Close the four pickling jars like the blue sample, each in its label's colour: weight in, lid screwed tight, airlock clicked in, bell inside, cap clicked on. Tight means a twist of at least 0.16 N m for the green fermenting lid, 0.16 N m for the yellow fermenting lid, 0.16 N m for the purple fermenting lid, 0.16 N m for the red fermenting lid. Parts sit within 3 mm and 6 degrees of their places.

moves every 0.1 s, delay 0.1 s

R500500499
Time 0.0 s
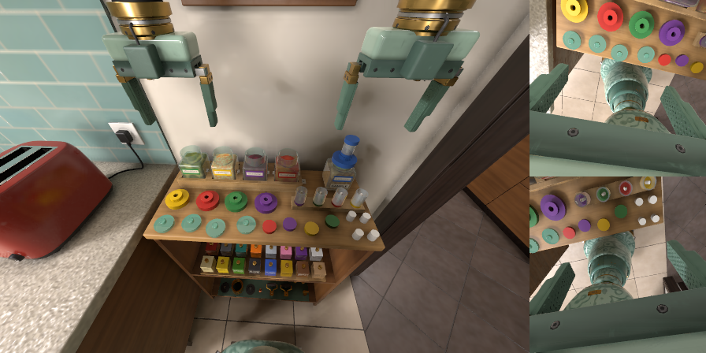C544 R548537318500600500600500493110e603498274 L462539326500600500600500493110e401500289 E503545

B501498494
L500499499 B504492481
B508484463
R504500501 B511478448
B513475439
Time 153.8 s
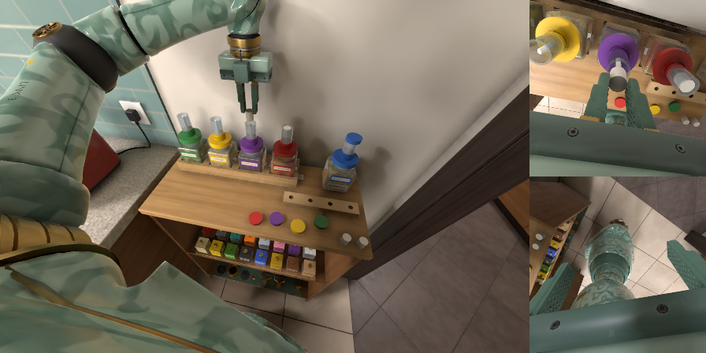C548 R600536238501600500555500416110e623514179 L490557361500600500598500479020e427520331 E527548

hold
L500503500
L500507500
L500512500
L500515500
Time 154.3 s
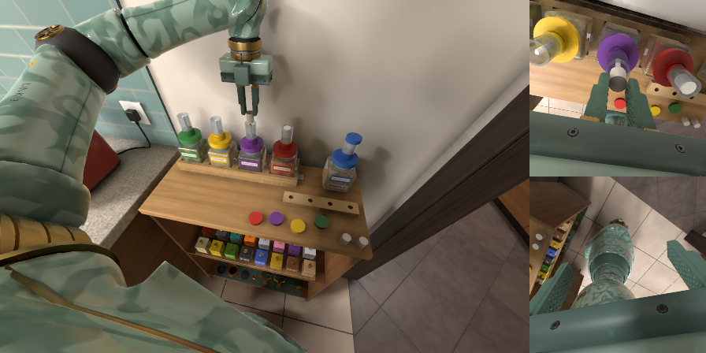C548 R600536238501600500555499416110e623514179 L491560361500600500598500479020e427522331 E527548

L500515499
L500512499
L499506499
L500502500
L500500500
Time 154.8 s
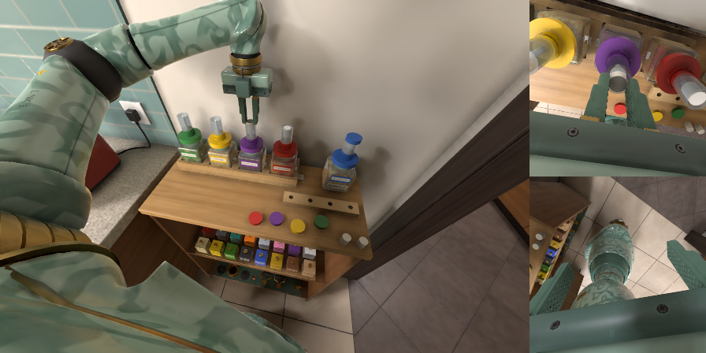C548 R600536238501600500555499416110e623514179 L491565361500600501598500479020e426525332 E527548

hold
L499499499500500500509
hold
hold
L500500500
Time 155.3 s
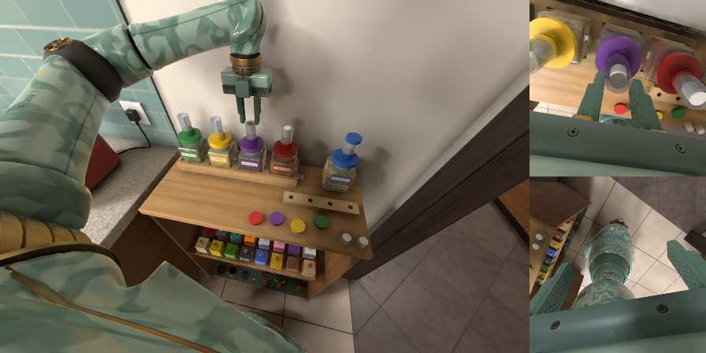C548 R600536238501600500555499416110e623514179 L491565361500600500598500479029e426525332 E527548

L500499500
L500495500
L501490498
L508487492
L516486485
L525490476
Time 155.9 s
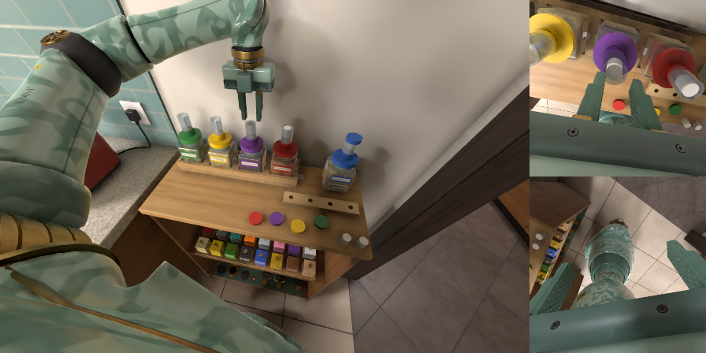C548 R600536238501600500555499416110e623514179 L494560358500600500598500479029e428521332 E527548

L532495469
L536502466
L537506465
L538511464e530501503
L537514464e533505503
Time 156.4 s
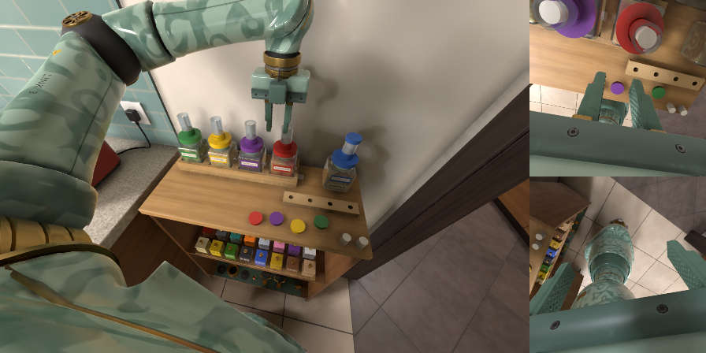C548 R600536238501600500555499416110e623514179 L510561342500600501598500479029e438518332 E527548

L537517465
L536518466
L535521466
L535522466
L534524467
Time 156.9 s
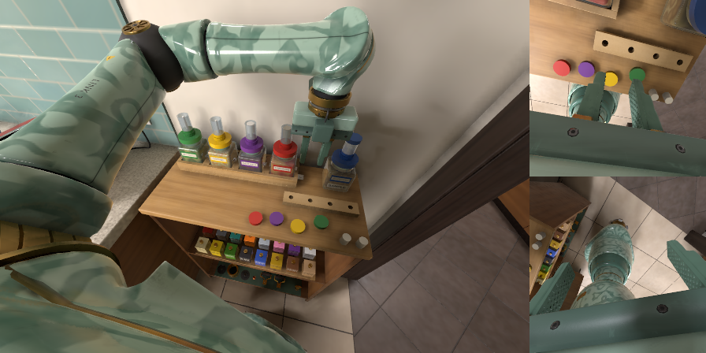C548 R600536238501600500555499416110e623514179 L531572322500600500598500479029e460521332 E527548

L533525468e536516494
L533526469
L533526469
L532528469
L531529470
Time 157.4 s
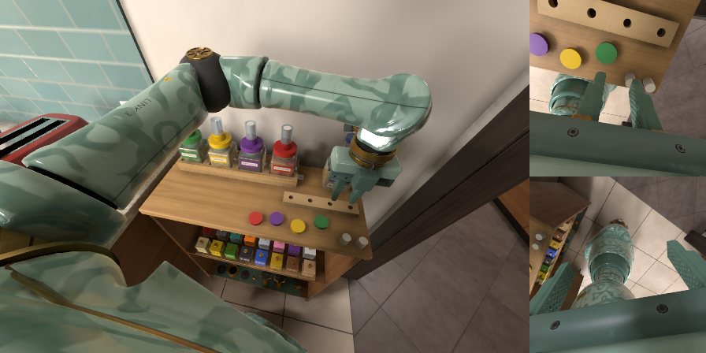C548 R600536239501600500555499416110e623514179 L549587305500600500598500479029e480529326 E527548

L529529473
L526527476
L520524481
L515520487e515518489
L508511494
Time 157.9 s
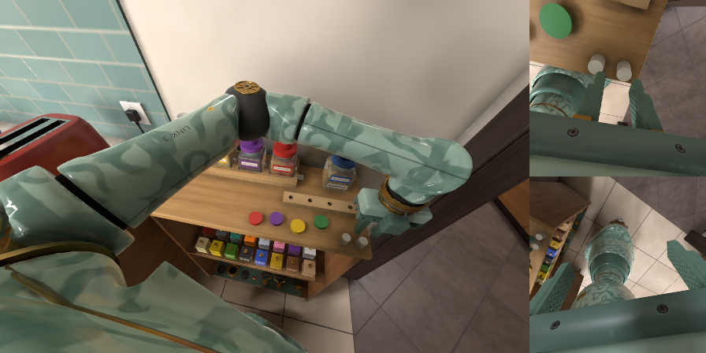C548 R600536239501600500555499416110e623514179 L561600293500600500598500479029e494538318 E527548

L502504498
hold
hold
hold
hold
L500508500
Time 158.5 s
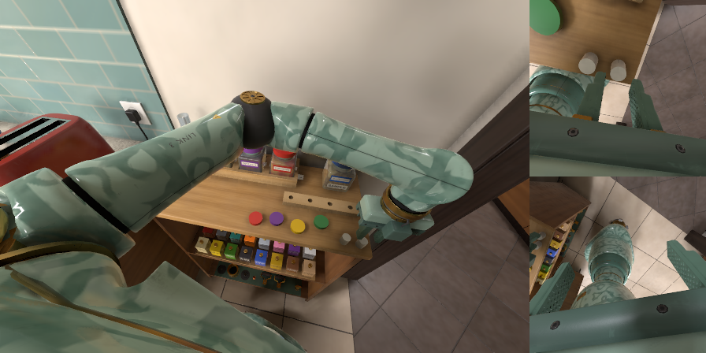C548 R600536239501600500555499416110e623514179 L562602293500600500598500479029e494539318 E527548

L500517500
L499517499
L499511500
hold
L500501500
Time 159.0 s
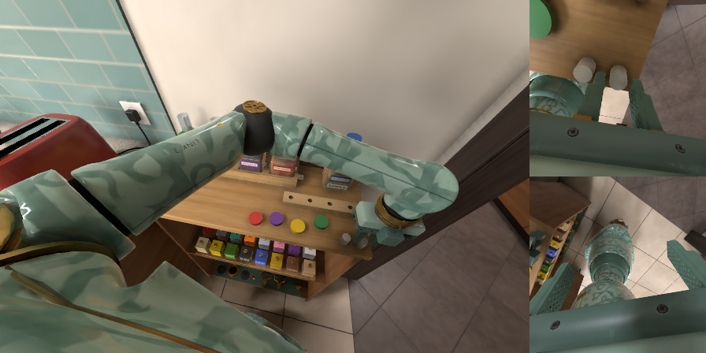C548 R600536239501600500555499416110e623514179 L562608293500600500598500479029e494543317 E527548

hold
hold
L499500499500500500489
hold
L499498500
L500492500
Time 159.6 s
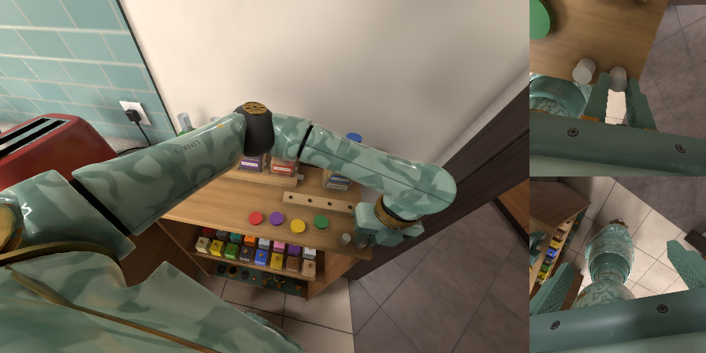C548 R600536239501600500555499416110e623514179 L562608293500600500598500479020e494543317 E527548

L499484501
L495475504
L488469508
L479465515
L471466521
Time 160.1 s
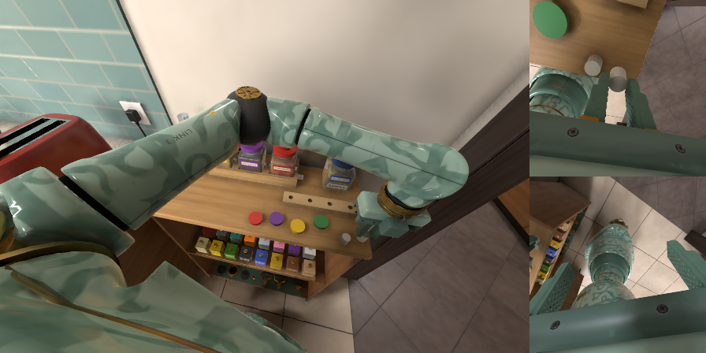C548 R600536239500600500555500416110e623514179 L558597295500600500598500479020e489534321 E527548

L466468525
L464470527e461484518
L463472527
L462475528
L461476529
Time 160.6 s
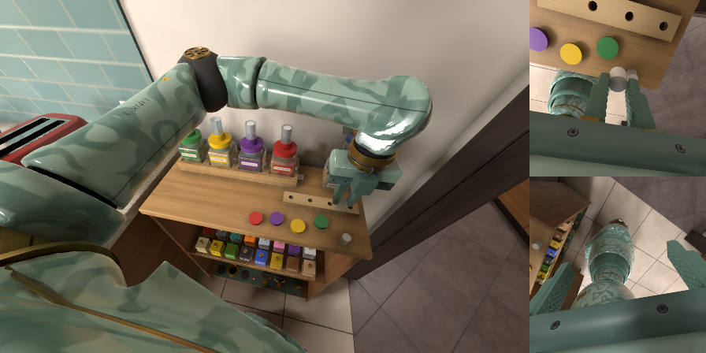C548 R600536238500600500555500416110e623514179 L543582307501600500598499479020e473526329 E527548

L461477529
L460478529
L460480530e459493503
L459481530e460496501
L459482530e460496499
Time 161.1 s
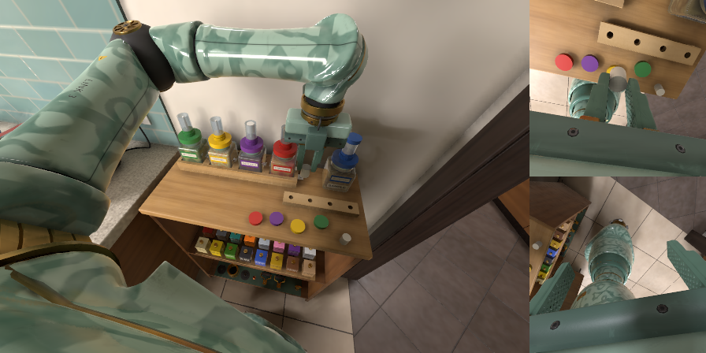C548 R600536239500600500555500416110e623514179 L520569325501600500598499479020e446520333 E527548

L459483530e462497497
L459485531
L458485531
L458487531
L458488531
